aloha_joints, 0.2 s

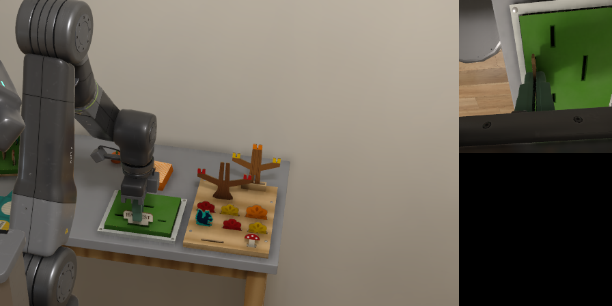R joints 7 27 111 0 41 -96, 403 -108 36, 0 0 -100, 100 -1 0, 2. Torso joints 394. Base. Camera -857 -395 1102, 82 6 -57, 12 -99 6
[0.125, 0.478, 1.946, 0.002, 0.715, -1.683, 0.02, 0.394, 0.000, 0.000, 0.000]

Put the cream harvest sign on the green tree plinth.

[0.127, 0.496, 1.951, 0.002, 0.692, -1.685, 0.00, 0.394, 0.000, 0.000, 0.000]
